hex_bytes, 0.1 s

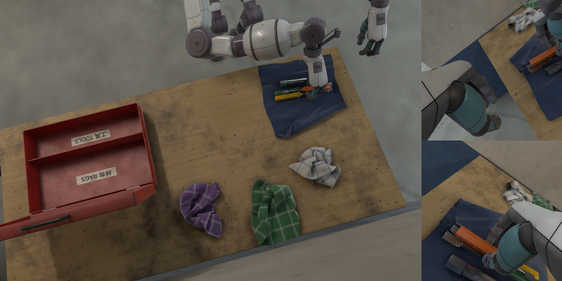R 369 1186 588, -1 100 0, 17 1 -99, 19, tips 22 39 153, 30 78 155, 6 78 154. L 574 1126 738, 0 100 -2, -20 2 98, 26, tips 21 -35 154, 30 -81 155, 6 -81 155. Base. Camera 2020, -3 96 29, 100 4 0

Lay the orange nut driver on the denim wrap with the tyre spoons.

7F78057FB800800800D60800800800800800800800800800800800800800800800CA0800800800800800800800800800800800800
